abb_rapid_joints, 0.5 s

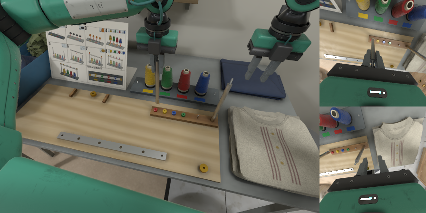R joints 118 40 -102 105 113 -89 62, 542 -150 258, -1 1 -100, 3 -100 -1, 32. L joints 106 37 -90 106 -75 97 -107, 535 148 231, 0 0 -100, 4 -100 0, 14. Torso joints 548. Base. Head 15 50. Camera 130 37 537, 62 15 -77, 25 -97 1
T_ROB_R: MoveAbsJ [118.0,39.5,-102.3,105.0,112.8,-89.4,61.7], vmax, fine, tool0;
T_ROB_R: g_MoveTo 32.3;
T_ROB_L: MoveAbsJ [105.8,36.6,-89.6,106.5,-75.3,96.5,-106.9], vmax, fine, tool0;
T_ROB_L: g_MoveTo 14.2;
Set_torso [548.3];
Set_base [0.0,0.0,0.0];
Set_head [14.8,49.7];

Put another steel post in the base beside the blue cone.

T_ROB_R: MoveAbsJ [118.6,32.5,-100.4,103.9,115.1,-88.5,67.5], vmax, fine, tool0;
T_ROB_L: MoveAbsJ [104.2,43.0,-90.8,95.8,-79.4,98.5,-124.2], vmax, fine, tool0;
T_ROB_L: g_MoveTo 0.0;
Set_base [-0.1,0.1,0.0];
Set_head [14.6,49.6];
